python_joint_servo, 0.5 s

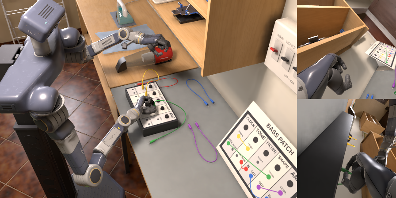R joints 27 26 -92 90 -38 -11 -8, 468 159 945, 92 30 -25, -27 95 17, 0, tips 18 35 106, 19 56 108, 6 45 62, -10 43 56, -22 42 51. L joints 91 55 -69 111 92 -39 -28, 517 304 1166, 68 -30 -67, -61 28 -74, 8, tips 18 -30 107, 18 -64 108, 6 -43 74, -10 -41 66, -21 -39 60. Torso joints 626. Base. Camera 489 -1014 2053, -4 74 -67, 100 2 -3
right.servo_j([0.477, 0.462, -1.608, 1.576, -0.668, -0.190, -0.141])
right.gripper.move(0.000)
right.move_thumb(0.018, 0.035, 0.106)
right.move_index(0.019, 0.056, 0.108)
right.move_middle(0.006, 0.045, 0.062)
right.move_ring(-0.010, 0.043, 0.056)
right.move_little(-0.022, 0.042, 0.051)
left.servo_j([1.591, 0.963, -1.198, 1.935, 1.608, -0.673, -0.481])
left.gripper.move(0.008)
left.move_thumb(0.018, -0.030, 0.107)
left.move_index(0.018, -0.064, 0.108)
left.move_middle(0.006, -0.043, 0.074)
left.move_ring(-0.010, -0.041, 0.066)
left.move_little(-0.021, -0.039, 0.060)
torso.move(0.626)
base.move(0.000, 0.000, 0.000)

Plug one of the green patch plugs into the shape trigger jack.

right.servo_j([0.475, 0.466, -1.610, 1.581, -0.664, -0.197, -0.141])
right.move_thumb(0.020, 0.045, 0.101)
right.move_index(0.021, 0.047, 0.103)
left.servo_j([1.592, 0.963, -1.198, 1.936, 1.608, -0.673, -0.480])
left.move_index(0.018, -0.063, 0.108)
